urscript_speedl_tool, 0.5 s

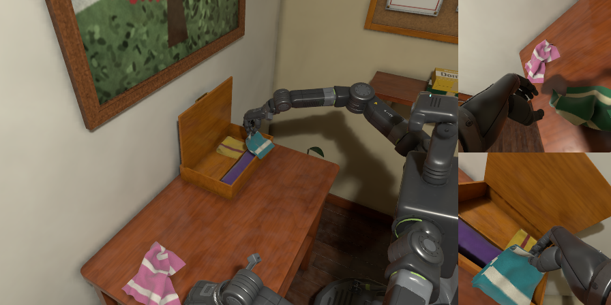R 94 850 1216, -10 99 4, -92 -11 39, 0, tips 14 36 125, 19 51 126, 5 50 126, -13 47 122, -28 49 109. L -53 876 442, 0 100 0, 88 0 -48, 33, tips 15 -22 125, 21 -71 125, 4 -71 125, -13 -71 122, -28 -73 109. Camera 982, 0 62 78, 100 0 0

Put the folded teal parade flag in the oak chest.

speedl(in_tool([-0.009, 0.081, 0.061, -0.18, -0.01, 0.06]), a=5) # right
rq_move(255) # right
set_thumb([0.000, 0.000, 0.000]) # right
set_index([0.000, 0.000, 0.000]) # right
set_middle([0.000, 0.000, 0.000]) # right
set_ring([0.000, 0.000, 0.000]) # right
set_little([0.000, 0.000, 0.000]) # right
speedl(in_tool([0.000, 0.000, 0.000, 0.00, 0.00, 0.00]), a=5) # left
rq_move(166) # left
set_thumb([0.000, 0.000, 0.000]) # left
set_index([0.000, 0.000, 0.000]) # left
set_middle([0.000, 0.000, 0.000]) # left
set_ring([0.000, 0.000, 0.000]) # left
set_little([0.000, 0.000, 0.000]) # left
